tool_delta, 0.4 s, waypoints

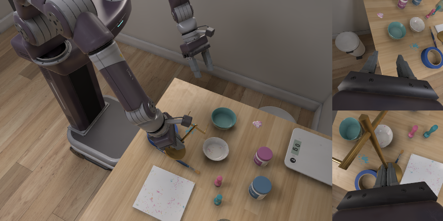R 38 754 405, 47 88 4, 8 0 -100, 7. L 138 734 700, 38 76 -53, -78 -5 -62, 53. Camera 1610, 0 82 58, 100 0 0

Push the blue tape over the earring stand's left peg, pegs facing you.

R465586487521533471493 L530634545507478497500
